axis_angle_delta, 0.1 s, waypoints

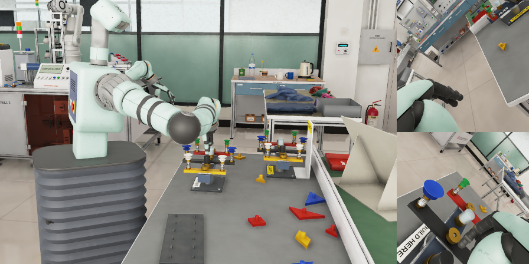R 383 -189 956, 1 0 -100, 51 86 0, 20, tips 13 16 105, 13 62 105, 5 36 62. L 400 412 1038, 0 0 -100, -98 17 0, 81, tips 13 10 103, 18 -89 104, 3 -90 105. Base. Camera -225 -1564 1382, 37 90 -23, 92 -38 1

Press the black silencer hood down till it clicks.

right position: 0.0 0.0 -0.1; rotation: 0.51 0.85 0.08 0.6; gripper: 1.9; thumb: 0.0 0.0 0.0; index: 0.0 0.0 0.0; middle: 0.0 0.0 -0.1
left position: 0.0 0.1 0.0; rotation: -0.51 0.86 -0.02 0.4
base: 0.0 0.0 0.0
